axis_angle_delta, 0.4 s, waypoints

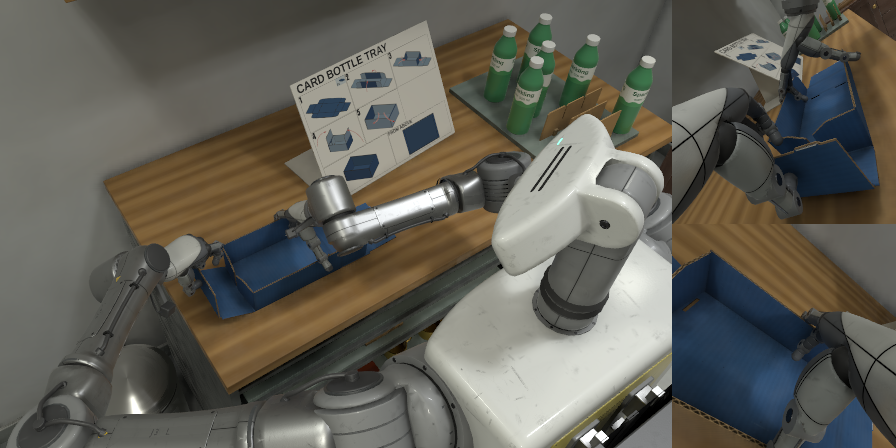R 620 -8 48, -14 0 -99, 99 -4 -14, 104, tips 6 -33 121, 27 150 109, 6 108 136, -19 149 111. L 647 203 82, 12 -31 -94, -33 88 -33, 23, tips 15 -24 122, 17 -79 123, 7 -48 81, -11 -43 71. Base. Camera -124 428 1115, 54 -38 -75, -56 -83 1

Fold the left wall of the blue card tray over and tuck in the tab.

right position: -0.2 -0.1 -1.2; rotation: 0.03 0.97 0.24 1.1; thumb: 0.0 0.5 0.3; index: 0.0 -0.7 0.7; middle: 0.2 0.7 -0.2; ring: 0.0 -0.7 0.6
left position: 0.1 -2.4 3.8; rotation: 0.93 0.37 0.07 6.6; gripper: 1.5; thumb: 0.1 -0.8 -0.1; index: 0.0 -0.1 0.1; middle: 0.0 0.1 -0.1; ring: 0.0 0.0 0.0
base: 0.0 0.0 0.0
